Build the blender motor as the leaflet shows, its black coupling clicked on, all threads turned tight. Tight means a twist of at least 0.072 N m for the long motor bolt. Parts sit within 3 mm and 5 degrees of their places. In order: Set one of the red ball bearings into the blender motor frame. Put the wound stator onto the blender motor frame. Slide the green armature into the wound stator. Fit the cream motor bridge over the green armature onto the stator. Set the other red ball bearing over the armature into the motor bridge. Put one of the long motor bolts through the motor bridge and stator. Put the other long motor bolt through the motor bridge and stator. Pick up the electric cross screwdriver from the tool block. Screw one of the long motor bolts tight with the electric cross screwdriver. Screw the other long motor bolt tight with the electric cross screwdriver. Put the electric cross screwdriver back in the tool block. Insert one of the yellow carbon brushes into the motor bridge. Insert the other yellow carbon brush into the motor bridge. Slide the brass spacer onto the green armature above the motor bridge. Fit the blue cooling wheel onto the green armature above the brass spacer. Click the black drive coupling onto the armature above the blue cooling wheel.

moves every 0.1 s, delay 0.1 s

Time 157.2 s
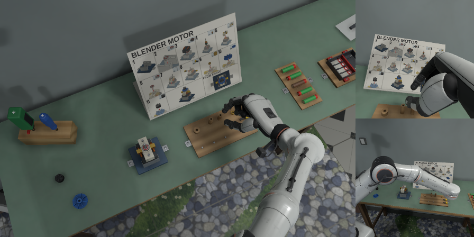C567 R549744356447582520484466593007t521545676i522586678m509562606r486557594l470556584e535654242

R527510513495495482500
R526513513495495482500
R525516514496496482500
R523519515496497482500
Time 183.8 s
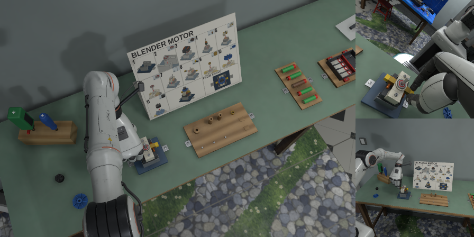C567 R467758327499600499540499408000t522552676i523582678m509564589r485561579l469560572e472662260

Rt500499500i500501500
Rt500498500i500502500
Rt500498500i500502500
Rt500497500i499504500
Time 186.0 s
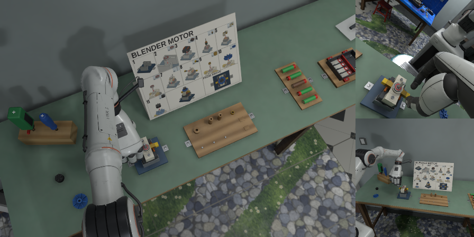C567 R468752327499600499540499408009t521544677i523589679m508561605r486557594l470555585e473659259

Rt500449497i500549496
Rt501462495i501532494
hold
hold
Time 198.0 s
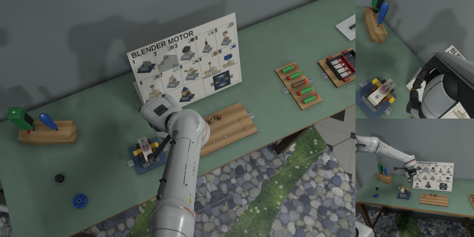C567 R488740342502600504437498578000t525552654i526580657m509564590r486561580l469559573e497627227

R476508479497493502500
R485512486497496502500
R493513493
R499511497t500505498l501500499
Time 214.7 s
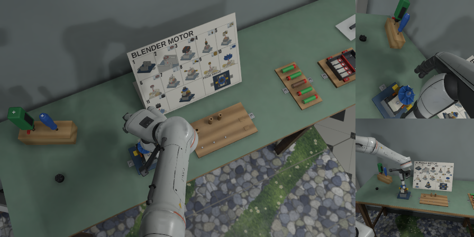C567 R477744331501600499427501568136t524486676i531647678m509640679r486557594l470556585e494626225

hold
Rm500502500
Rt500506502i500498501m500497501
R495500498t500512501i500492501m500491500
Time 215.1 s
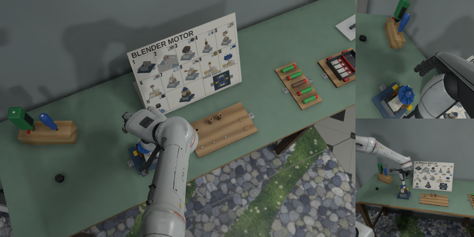C567 R477744331501600499427501568136t521484675i533649677m509649678r486557594l470556585e494626225

R490501496t500516501i500489501m500488500
R485501494500499500500i500488500m500489500
R481501494500498500500t500510500i500489500m500488500
R477502493500497500500t500512500i500489500m500488500
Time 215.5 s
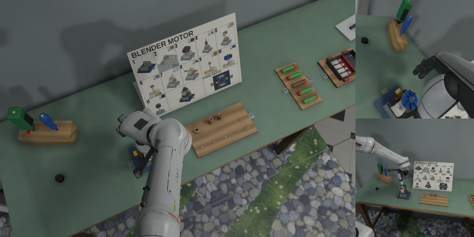C567 R472745330501600499426501568113t521501676i533635678m509636678r486557594l470556585e493626224

R474503492500497500500t500515500i500488500m500488500
R471504491501496500500t500513500i500489500m500488500
R470504491501496501500t500511500i500489500m500488500
R470504491500496501500t500509500i500488500m500488500
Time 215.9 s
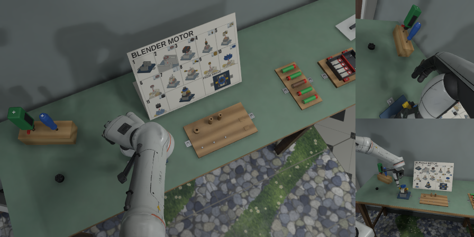C567 R460747327501600499423502564082t521517677i533621678m509620678r486557594l470556585e490625224

R471504491500496500500t500509500i500488500m500488500
R470505491500496501500t500508500i500488500m500488500
R470505491500496501500t500509500i500488500m500488500
R471505491500496501500t500509500i500489500m500490500
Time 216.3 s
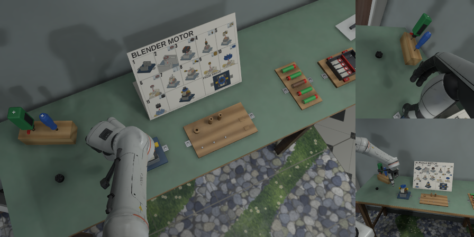C567 R446749323501600499419502559056t521527677i533606678m509605678r486557594l470556585e486625224

R470505491500495501500t500508500i500494500m500495500
R471505491501495501500t500503500i500496500m500497500
R471505491501496501500t500499500i500499500m500499500
R471506491500496501500t500502499i500497499m500497499r500500499l500500499
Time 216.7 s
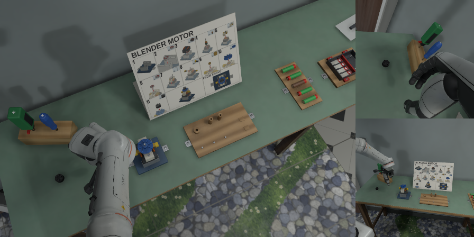C567 R433752319501600500415501553040t521535677i533597678m509597678r486557594l470556585e482626225

R471506492500496501500t500501500i500499500m500499500r499500500l501500500
R471506491500496501500t500503500i500499500m500499500r500500499
R471507491500496501500t501505499i500498499m500498499r500500497l501500498
R471508491500496501500t500501500i500501500m500501500r500500501l500499500
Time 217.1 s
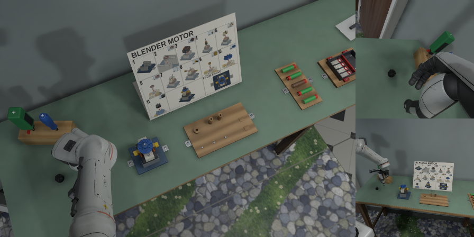C567 R420755316501600499412501548037t521537677i533595678m509596678r486557593l470556584e477628226

R471508491501496501500r500500501l500500501
R473508492501496501500
R474509492500496501500
R476510492500497501500
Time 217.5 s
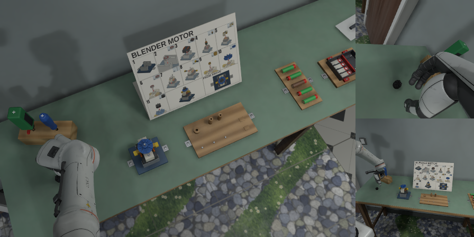C567 R407760312501600500409501542038t521537676i533596678m509596678r486557594l470556585e472630229

R478511493500497501500
R483510495
R488511496500498501500
R493511497
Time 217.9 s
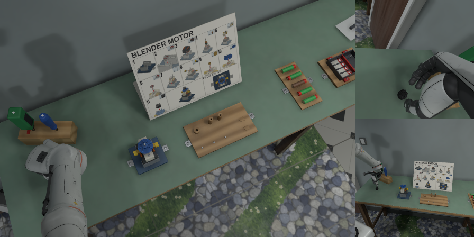C567 R399765310501600499408501539038t521537676i533596678m509597678r486557594l470556585e466633232

R497511498
R500509499
R501507499
hold
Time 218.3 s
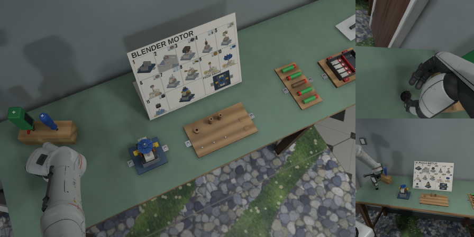C567 R396770309500600499407501538038t521537676i533596678m509597678r486557594l470556585e464636234

R501500499
hold
hold
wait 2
R501498500
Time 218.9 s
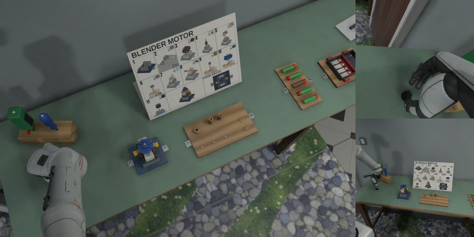C567 R396771309500600499407500538038t521537676i533596678m509597678r486557594l470556585e464636235

R502498500
hold
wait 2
R501508499
R501517499
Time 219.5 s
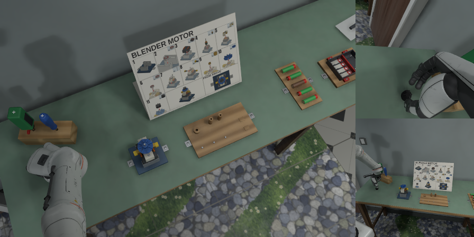C567 R397771309500600499407500538038t521537676i533596678m509597678r486557594l470556585e464636235

R501519499
R501514499501500500500
R501506499
R501501499
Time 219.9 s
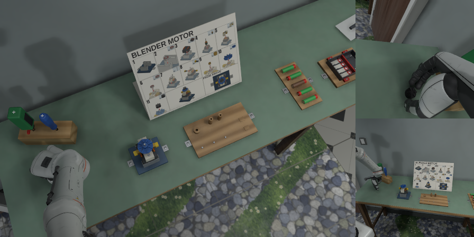C567 R397778309500600499407501538038t521537676i533596678m509597678r486557594l470556585e462639238

hold
hold
Rt500505500i500495500m500495500
hold
Ri500495500
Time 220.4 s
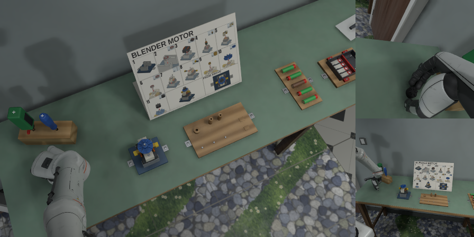C567 R397779309500600500407500538033t521539676i533594678m509594678r486557594l470556585e462639238

Rt500504500i500495500m500495500
Ri500495500
Rt500503500i500495500m500495500
Rt500499500i500499500m501500500
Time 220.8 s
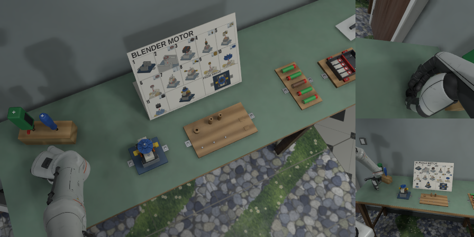C567 R397779309500600500407500538024t522543677i533588678m509589678r486557594l470556585e462639238

Rt501510497i500496498m500496498r500500498l500500498
Rt502521494i499491497m500492496r500500496l500500496
Rt503528491i498488496m499488495r500500496l501500496
Rt502525492i498488496r500500496l501501496
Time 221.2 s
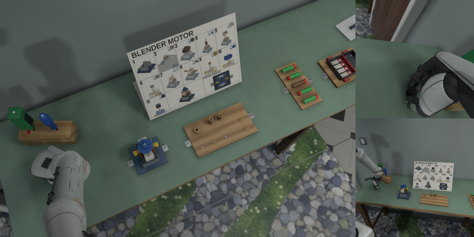C567 R397779309500600500407500538021t522546676i534587678m509588677r486557591l470556582e462639238

Rt502525492i498487496m499487495r500500496l501501496
Rr500500496
Rr500501496l500501497
Rr499501496l500501497
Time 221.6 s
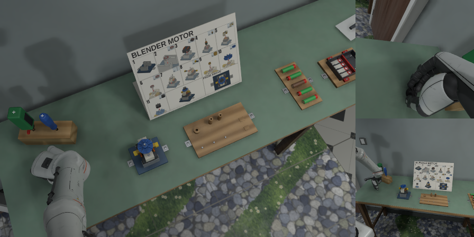C567 R397779309500600500407500538019t522546676i534586678m508587677r486557586l470557578e462639238

R501494499
R501484499r499501496l500501497
R507473501
R519468504501501501500
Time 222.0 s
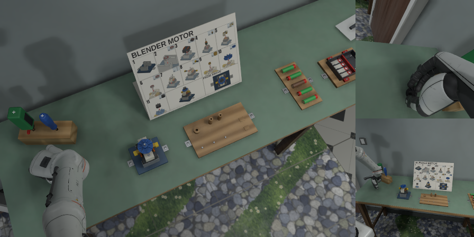C567 R397774309500600500407500538019t522546676i534586678m508587677r486558582l469558574e463638237

R531468507501502502500r500502498l500501498
R539469509501503502500
R543471510500504501500
R545474510500504500500
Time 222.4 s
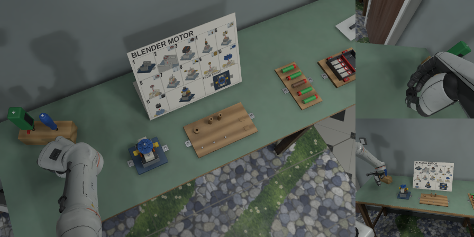C567 R408762312498600502408497540019t522546676i534586678m508587677r486560580l469559572e472631230

R546477510500504500500
R546477511500504500500
R546479511500504499500
R547479511500504499500
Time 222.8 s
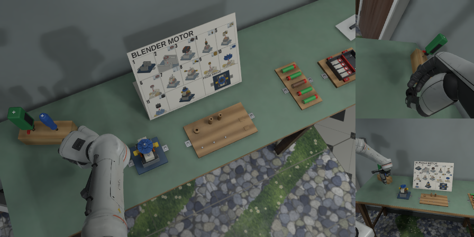C567 R429750318496600503412495546019t522546676i534586678m508587677r486560579l469559572e480626225

R547481511499504499500
R546482512499504498500
R547483512500504498500
R549483512500505498500
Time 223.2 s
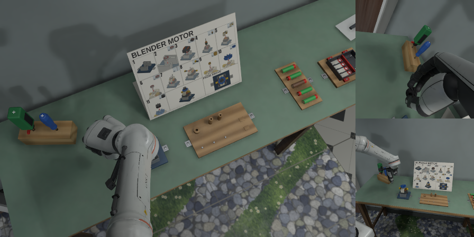C567 R449742324497600503415496552019t522546676i534586678m508587677r486560579l469559572e487624221

R548486512500505498500
R544491511500504498500
R538497509499504498500
R530503507498503498500
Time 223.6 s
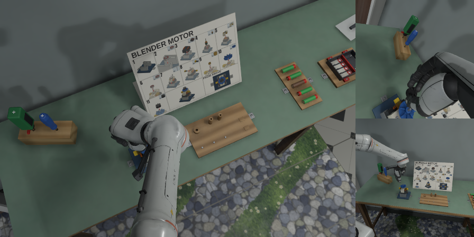C567 R467737328499600504418497557019t522546676i534586678m508587677r486560579l469559572e492624221

R521509505498502498500
R510513502498501499500
R502510500
hold
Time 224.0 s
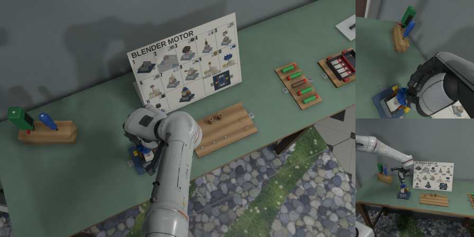C567 R477741331500600500420500560019t522546676i534586678m508587677r486560579l469559572e495626225

hold
hold
hold
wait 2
R499499499t501525491i497487495m500488495r500501500
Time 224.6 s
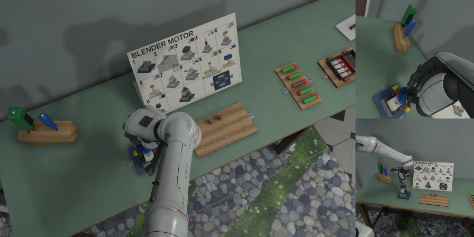C567 R477742331500600500420500560019t522546676i534586678m508587677r486560579l469559572e495626226

hold
hold
hold
R500501499
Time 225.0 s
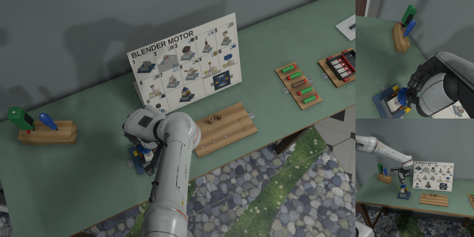C567 R476742331500600500420500560019t521546676i534586677m508588677r486561580l469559572e495626226

R500503499501501499500
R500504498501502498500
R500503498
R500503499
